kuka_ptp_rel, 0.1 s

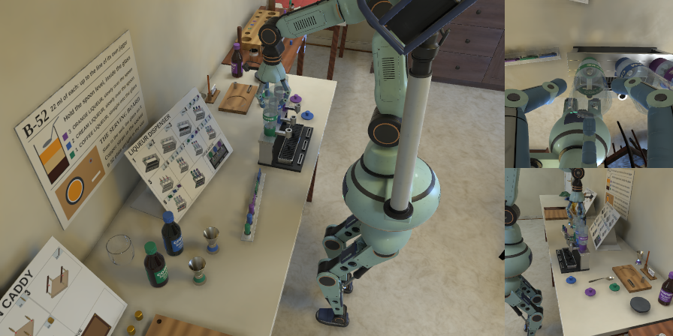R joints 7 1 111 1 62 112, 383 -47 271, -1 0 -100, -49 -87 0, 62, tips 0 -39 146, 34 20 146, -33 20 147. Torso joints 288. Base. Camera 112 1165 1094, 20 -71 -68, -96 -27 0

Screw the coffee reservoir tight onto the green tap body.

PTP_REL {A1 0.13, A2 -0.27, A3 0.40, A4 0.02, A5 -0.61, A6 -12.38}
GRIP(62.5)
